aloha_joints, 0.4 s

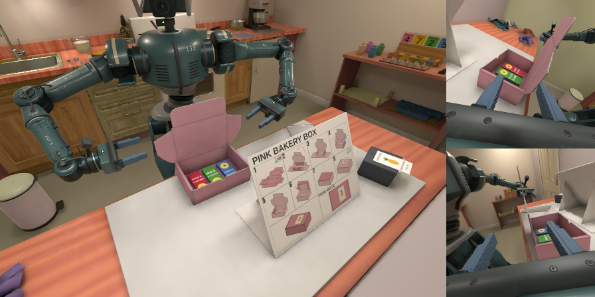R joints 67 65 -93 90 -4 76 -115, 397 -192 991, -20 98 0, 98 20 0, 85. L joints 104 98 -131 119 -10 41 -98, 360 248 988, 36 -90 -23, -90 -40 18, 57. Torso joints 398. Base. Camera 1026 -99 1426, -75 24 -61, 31 95 -1
[1.814, 1.702, -2.284, 2.085, -0.177, 0.723, -1.717, 0.51, 1.168, 1.139, -1.620, 1.568, -0.064, 1.326, -2.003, 0.78, 0.398, 0.000, 0.000, 0.000]

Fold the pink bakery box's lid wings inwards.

[1.807, 1.584, -2.459, 1.988, 0.127, 1.004, -2.280, 0.51, 1.168, 1.140, -1.620, 1.569, -0.064, 1.325, -2.003, 0.78, 0.398, 0.000, 0.000, 0.000]
